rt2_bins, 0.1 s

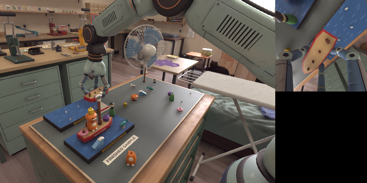R 670 -18 102, 9 2 -100, 98 20 9, 59, tips 0 -45 147, 29 18 145, -29 18 145. Base. Camera 136 399 433, 52 -73 -44, -80 -60 6

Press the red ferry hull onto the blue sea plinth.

0 137 146 124 128 128 116 175 128 128 128 128 128 128 128 128 128 128 128 128
